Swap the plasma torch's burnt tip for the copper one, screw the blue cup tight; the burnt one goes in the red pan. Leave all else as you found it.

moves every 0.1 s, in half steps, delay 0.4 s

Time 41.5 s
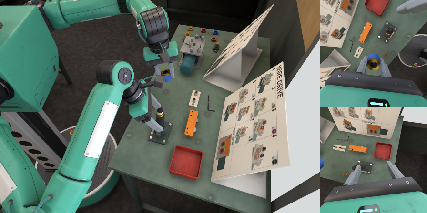C552 R500635346549587504509499400080e439628267 L508635390519598497402519494034e467602477

R498504514501496498500 L523496599498500481500
L521496598498498481500e455510585
L519496588499498482500
R498496499 L516496575499500484500
L512496551498500490500
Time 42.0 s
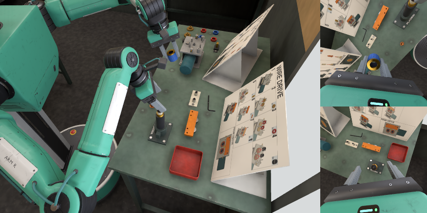C552 R501637364548587510521500402080e448629278 L515634417537593495407536494034e459604503

L507496532499500493500
L502498514
hold
hold
hold
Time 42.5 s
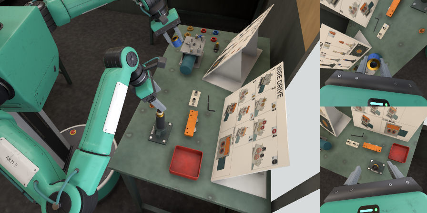C552 R501637365549587510522500402080e448629278 L520633439550587493413549492034e449607521

hold
R498498499 L497498497
R499500497
hold
L498498499
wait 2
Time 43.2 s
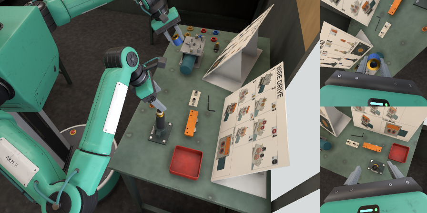C552 R501637364549587510522500402080e448629278 L521633440551586493414551493034e448607522

R496506500500500500485
R494518499500500500460
R494532499
R494540499500500500484
R496540500
R497532501
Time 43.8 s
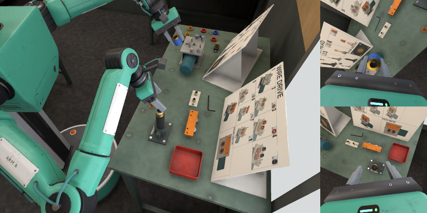C552 R501639364549587510521500402061e448630278 L521633440551586493414551493034e448607522

R497520501
R498510499
hold
hold
R497498501500500500466
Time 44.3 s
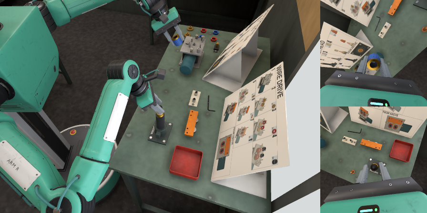C552 R501649364548587510521500402034e446635277 L521634440551586493414551493034e448608522

hold
hold
hold
hold
hold
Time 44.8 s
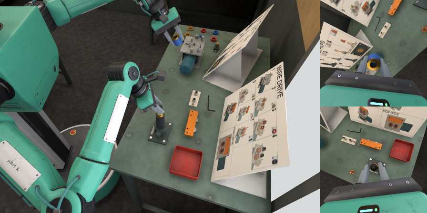C552 R501650364548587510521500402019e445636276 L521634440551586493414551493034e448608522

R498492499
R498484499
R498470499
R500460496500502500500
R509454484
R519454469500504500500
R531470451500508500500
